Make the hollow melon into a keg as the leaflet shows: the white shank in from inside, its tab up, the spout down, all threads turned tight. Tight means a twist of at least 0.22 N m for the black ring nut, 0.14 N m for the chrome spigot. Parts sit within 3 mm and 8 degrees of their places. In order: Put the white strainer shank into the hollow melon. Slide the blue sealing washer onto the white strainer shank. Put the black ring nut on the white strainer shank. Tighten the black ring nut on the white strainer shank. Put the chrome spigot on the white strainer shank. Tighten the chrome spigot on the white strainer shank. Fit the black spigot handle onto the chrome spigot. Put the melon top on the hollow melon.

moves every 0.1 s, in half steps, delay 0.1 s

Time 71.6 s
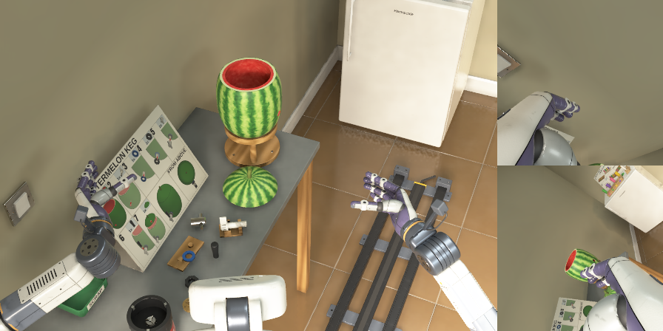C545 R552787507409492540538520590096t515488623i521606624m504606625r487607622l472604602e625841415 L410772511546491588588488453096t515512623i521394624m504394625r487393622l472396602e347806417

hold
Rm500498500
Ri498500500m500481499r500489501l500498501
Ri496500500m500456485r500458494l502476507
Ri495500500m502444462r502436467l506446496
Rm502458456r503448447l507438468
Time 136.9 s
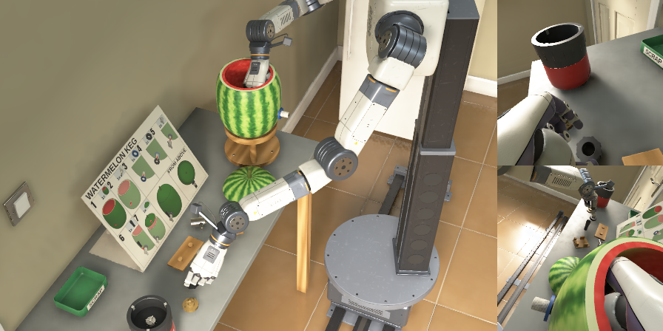C545 R499845658531595491452507413000t506537623i518551625m506545563r490543556l479542551e534812755 L442892527460591515535500594028t515483624i515424625m506457574r490460566l478461560e544829576

hold
L500504500
L500508500
L500510500
L500510500
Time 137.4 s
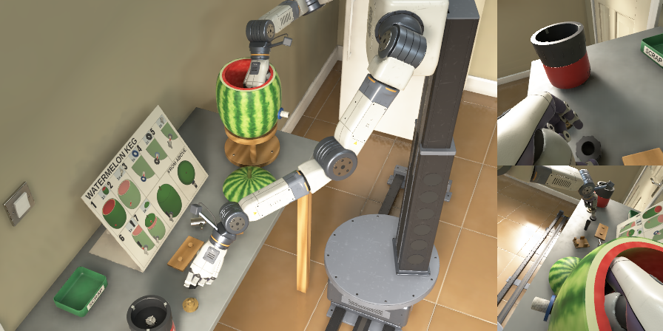C545 R499845658531595491452507413000t506537623i518551625m506545563r490543556l479542551e534812755 L442894527460591515535500594028t515483624i515424625m506457574r490460566l478461560e543829576

L500510500
L500510500
L500512500
L498510500
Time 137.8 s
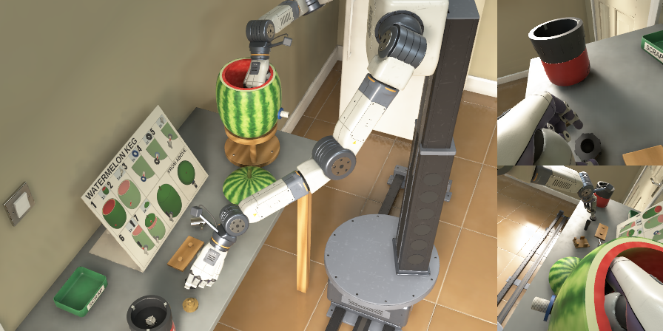C545 R499845658531595491452507413000t506537623i518551625m506545563r490543556l479542551e534812755 L442897527460591515535500594028t515483624i515424625m506457574r490460566l478461560e542828576

L500510500
L500510500
L500510500
L500510498
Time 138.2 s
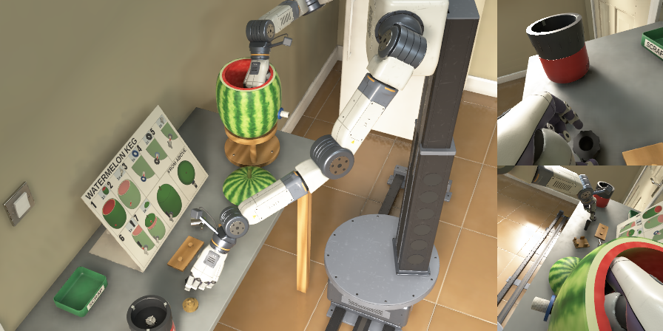C545 R499845658531595491452507413000t506537623i518551625m506545563r490543556l479542551e534812755 L441899527460591515535500594028t515483624i515424625m506457574r490460566l478461560e541827576

L502510498
L500508500
L500506500
R500500500500500500500 L500500500
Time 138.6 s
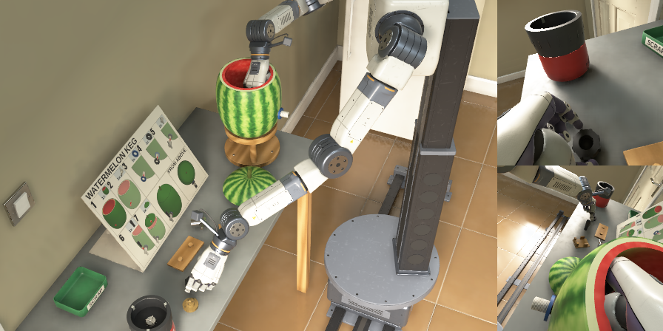C545 R499845658531595491452507413000t506537623i518551625m506545563r490543556l479542551e534812755 L442900527460591515535500594028t515483624i515424625m506457574r490460566l478461560e540826575

hold
hold
hold
hold
hold
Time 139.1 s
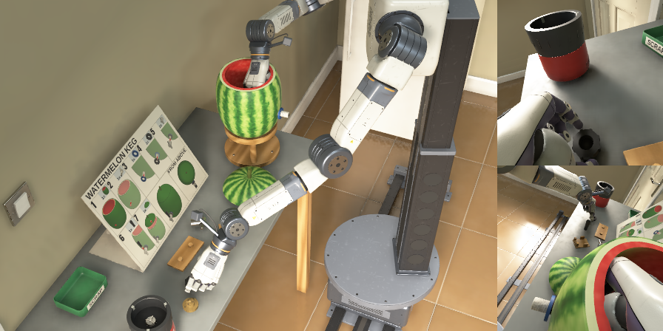C545 R499845658531595491452508413000t506537623i518551625m506545563r490543556l479542551e534812755 L442900527460591515535500594028t515483624i515424625m506457574r490460566l478461560e540827576

Lt500495500i500505500
hold
Lt500495500i500505500
Lt500495500i500505500
Li499505500
Lt500499500i500502500
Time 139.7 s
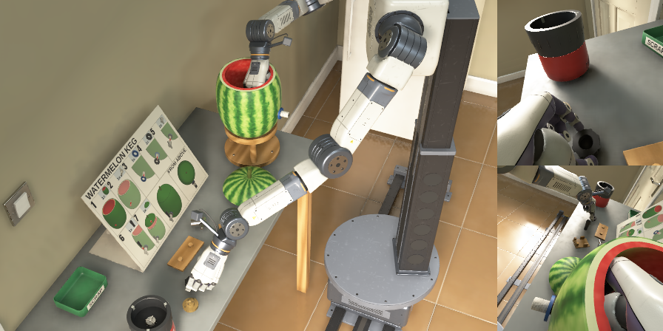C545 R499845658531595491452508413000t506537623i518551625m506545563r490543556l479542551e534812755 L442899527460591515535500594020t516478625i515429626m506457574r490460566l478461560e540827576

Lt500492498i501508498m500500498r500500498l501500499
Lt500486496i502514496m500500497r500500497l501500497
Lt501483495i502517495m500500497
Lt501482496i502517496m500500497r500500497l501500497
Lm500500497r500500497l501499497
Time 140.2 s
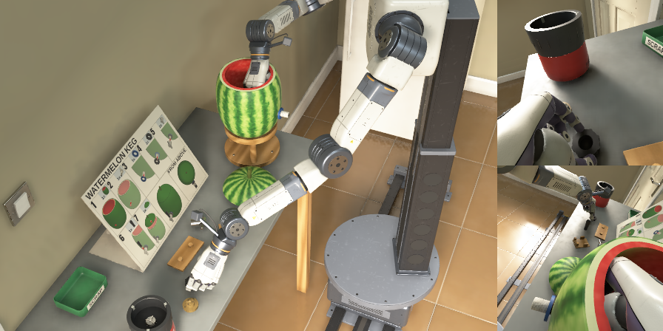C545 R499845658531595491452508413000t506537623i518551625m506545563r490543556l479542551e534812755 L442900527460591515535500594018t515477624i515431625m506457571r490460563l479461557e540827576

Lm500500497
L500496500m500500497r500500497l500500498
L500490500i502517495m500500497r500500497l500500498
L500478502
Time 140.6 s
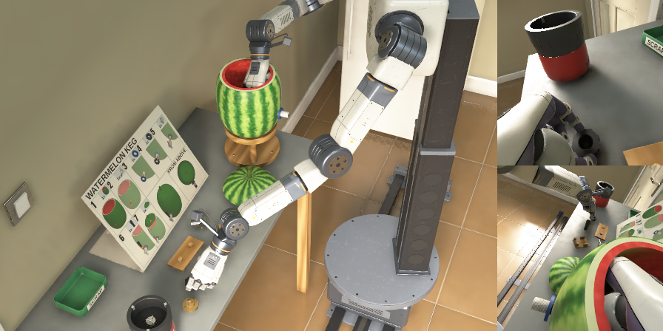C545 R499845658531595491452508413000t506537623i518551625m506545563r490543556l479542551e534812755 L442899527460591515535500594018t515476624i515430625m506457567r490460560l479461554e541827576

L500466502m500500497r500499497l500499498
L500454500
L500442500
L500442500m500499498r500499499l500499499
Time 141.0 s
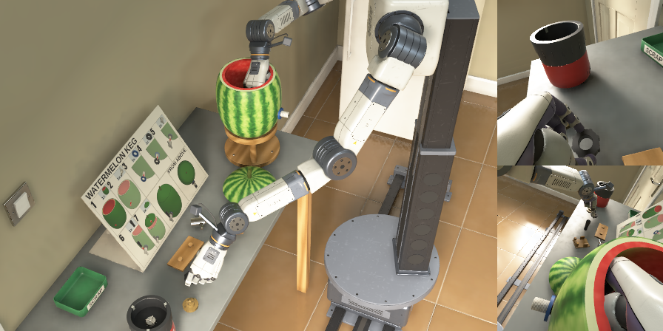C545 R499845658531595491452508413000t506537623i518551625m506545563r490543556l479542551e534812755 L442889527460591514535500594018t515477624i515431625m506457564r490459557l479460552e545830576

L500452500
L500470500
L500486500m500499500r499499499
hold
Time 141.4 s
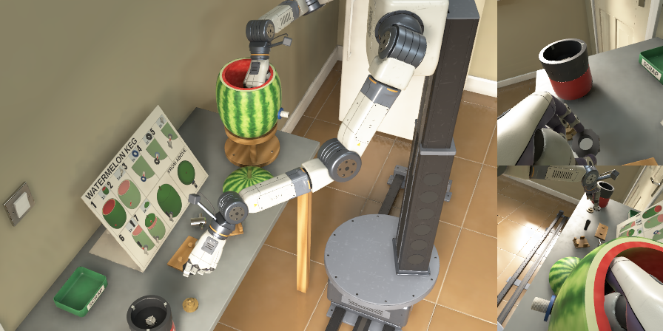C545 R499845658531595491452508413000t506537623i518551625m506545563r490543556l479542551e534812755 L442882527460591514535500594019t515477624i515431625m506455563r490458557l478459551e546830575

hold
L500478500492508503500
L502454504483518506500
L507428511475528511500
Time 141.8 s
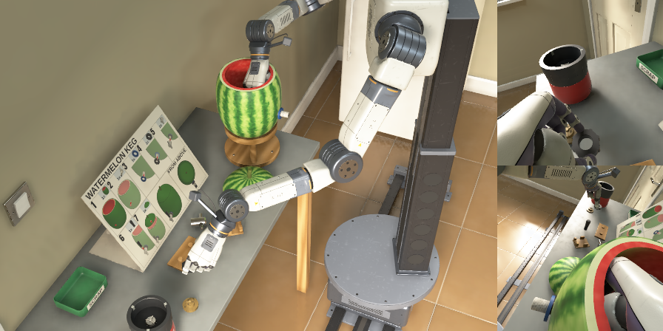C545 R499845658531595491452508413000t506537623i518551625m506545563r490543556l479542551e534812755 L442877527459591511540507591019t515477624i515431625m506455563r490458556l478459551e549832575

L514416522470536515500
L530416541464542518500
L544432563462544518500
L554454580464544518500e611514476
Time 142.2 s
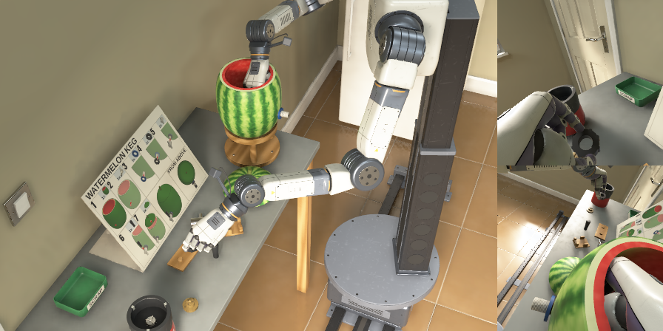C545 R499845658531595491452508413000t506537623i518551625m506545563r490543556l479542551e534812755 L447860535451587501562534571019t515477624i515431625m506455563r490458556l478459551e567836570

L561468591464544520500e613506480
L564482595462544520500e612500486
L566488598462546520500e604496491
L566494596462546520500e593490494
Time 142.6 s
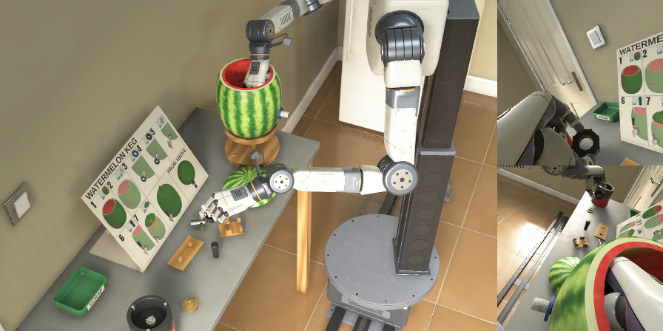C545 R499845658531595491452507413000t506537623i518551625m506545563r490543556l479542551e534812755 L460855554438579495572559536019t515477624i515431625m506455563r490458556l478459551e590837567

L566498596462546520500
L566500594462544518500
L567502592464544518500
L566502594464544518500
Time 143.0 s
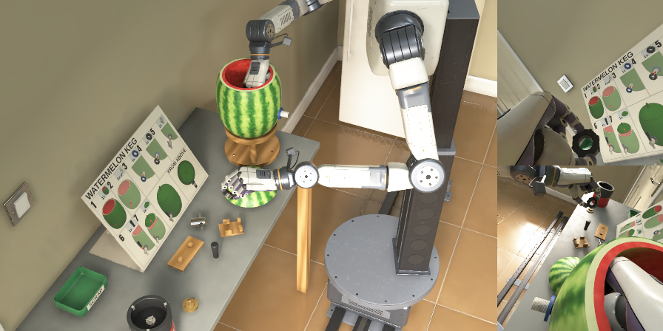C545 R499845658531595491452508413000t506537623i518551625m506545563r490543556l479542551e534812755 L476853577425567497566574488019t515477624i515431625m506455563r490458556l478459551e607833566

L565502591462544518500
L566502594462546520500
L566504594462546520500
L565504591462544518500
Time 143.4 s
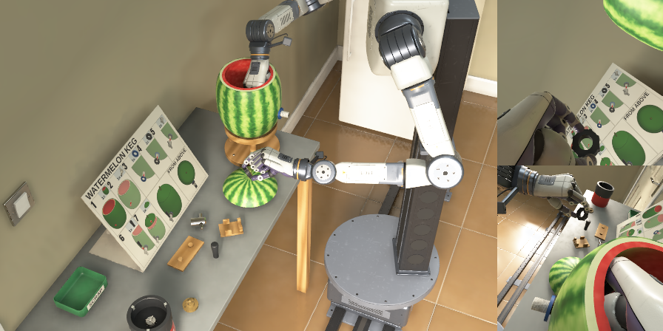C545 R499845658531595491452508413000t506537623i518551625m506545563r490543556l479542551e534812755 L488853595418557503549574453019t515477624i515431625m506455563r490458556l478459551e617829565

L565504591462546518500
L565504589462546518500
L563504589462544518500
L563504589462544518500
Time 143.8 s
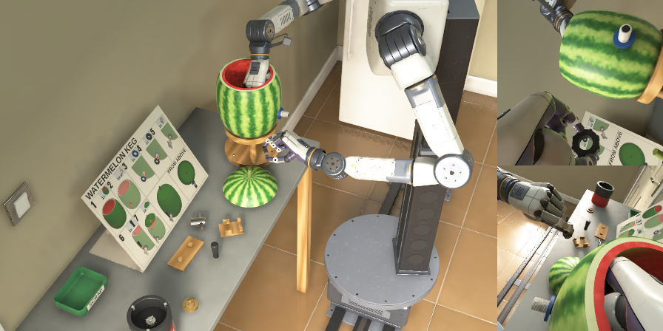C545 R499845658531595491452508413000t506537623i518551625m506545563r490543556l479542551e534812755 L501853615413548515519560422019t515477624i515431625m506455563r490458556l478459551e620823558

L563504589460546518500
L563502589460546518500
L561502587462544518500
L552502576468538515500
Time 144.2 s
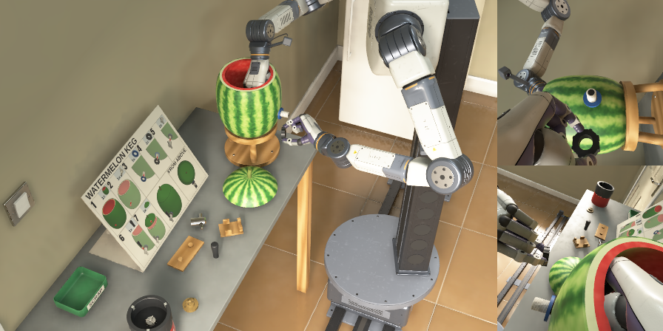C545 R499845658531595491452508413000t506537623i518551625m506545563r490543556l479542551e534812755 L516853637415542532481532407019t515477624i515431625m506455563r490458556l478459551e610817545

L542502563472532513500
L532502554477528512500
L515502544483522508500
L496504534487514505500
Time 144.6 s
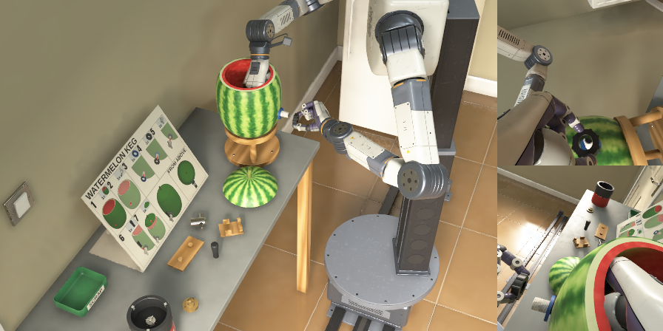C545 R499845658531595491452508413000t506537623i518551625m506545563r490543556l479542551e534812755 L522853647418541540464517408019t515477624i515431625m506455563r490458556l478459551e588811537

L482504522
L477502512498504500500
L487500507
hold
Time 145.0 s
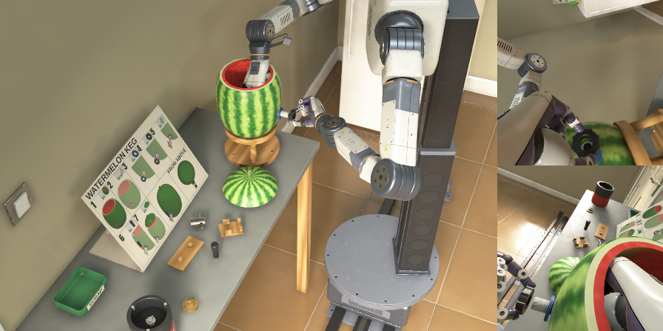C545 R499845658531595491452508413000t506537623i518551625m506545563r490543556l479542551e534812755 L518853651419541541461514409019t515477624i515431625m506455563r490458556l478459551e576810536

hold
Lt503483496i502516496r500499500l500499500
L498500500500498500500
L494502501500498502500
L492502503500498502500
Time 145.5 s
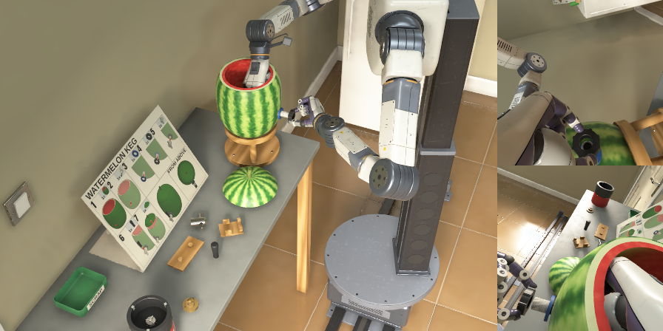C545 R499845658531595491452508413000t506537623i518551625m506545563r490543556l479542551e534812755 L518853651419541541462514409019t517477624i515431625m506455563r490457556l478458551e576811537

L490500503
L490500503
L489500505t500482496
L489500505
